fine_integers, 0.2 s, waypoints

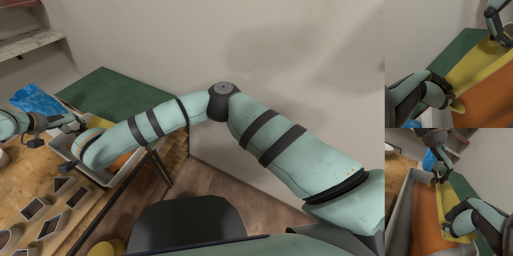R 360 253 73, -7 24 -97, 96 27 0, 0, tips 13 34 103, 17 46 104, 4 45 105. L 450 382 74, 0 0 -100, -89 45 0, 0, tips 13 -37 102, 18 -47 104, 3 -45 103. Base. Camera 145 -5 498, 55 -7 -83, -11 -99 2
36047,25346,7336,-17739,-23387,-2212,0,1331,3443,10285,1719,4619,10437,398,4503,10486,44993,38191,7405,-16433,26748,-6,0,1309,-3650,10215,1842,-4719,10433,307,-4492,10305,0,0,0

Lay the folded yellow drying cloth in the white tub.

32859,27500,3936,-17382,-23489,-2266,0,1432,4846,9683,1671,3629,10024,421,4069,10199,41606,40367,3805,-16439,26778,31,0,1433,-4837,9655,1726,-3727,10029,332,-4401,10247,-13,4,4
